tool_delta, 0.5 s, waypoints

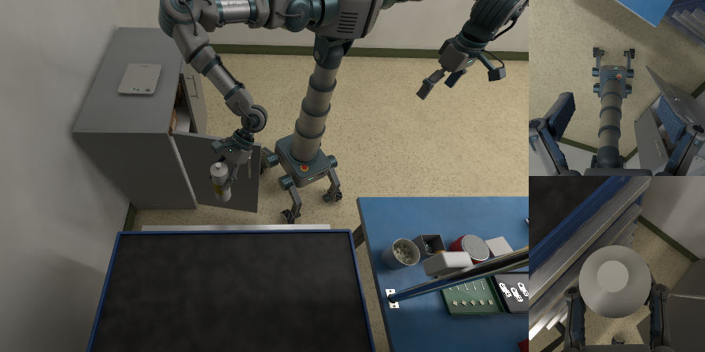R -104 714 420, -47 74 -48, -71 0 71, 48. L 489 492 589, 0 100 0, -88 0 -47, 96. Base. Camera 1735, 4 85 52, 100 -5 0

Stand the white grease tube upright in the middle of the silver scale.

R473523505491499509494 L500501500500500500500 B500500500
